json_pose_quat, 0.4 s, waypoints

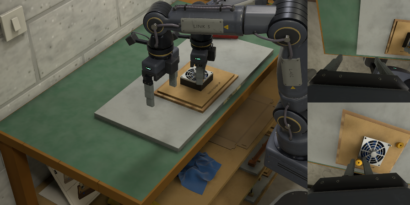R 399 224 82, 0 0 -100, 50 -87 0, 25. L 332 470 190, 0 0 -100, 17 -99 0, 100. Base. Camera -466 1275 986, 58 -56 -59, -71 -70 -4
{"right": {"position": [0.399, 0.224, 0.082], "rotation": [0.000, -0.966, -0.258, 0.002], "gripper": 0.025}, "left": {"position": [0.332, 0.470, 0.190], "rotation": [0.001, 0.996, 0.084, -0.001], "gripper": 0.100}, "base": [0.000, 0.000, 0.000]}

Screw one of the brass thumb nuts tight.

{"right": {"rotation": [0.000, -0.967, -0.256, 0.002], "gripper": 0.000}, "left": {"rotation": [0.001, 0.997, 0.083, 0.001]}}
